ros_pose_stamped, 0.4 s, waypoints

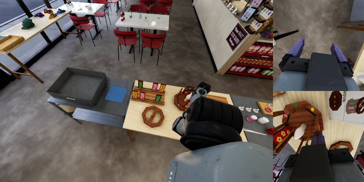R -77 -683 170, 0 0 -100, -17 98 0, 5. L 277 168 249, 18 0 -98, 0 -100 0, 94. Base. Head -66 55. Camera 190 -66 980, 24 -52 -82, -91 -41 0
right_pose: {position: {x: -0.0773, y: -0.6833, z: 0.1698}, orientation: {x: 0.087, y: -0.996, z: 0.000, w: 0.002}}
right_gripper: {position: 0.0049}
left_pose: {position: {x: 0.2768, y: 0.1684, z: 0.2494}, orientation: {x: -0.996, y: -0.001, z: -0.092, w: 0.001}}
left_gripper: {position: 0.0940}
base: {forward: 0.0000, left: 0.0000, turn_left: 0.000}
head: {pan: -1.149, tilt: 0.958}

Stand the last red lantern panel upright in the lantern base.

right_pose: {position: {x: -0.0772, y: -0.6835, z: 0.1688}, orientation: {x: 0.087, y: -0.996, z: 0.000, w: 0.001}}
right_gripper: {position: 0.0239}
base: {forward: -0.0001, left: 0.0000, turn_left: 0.000}
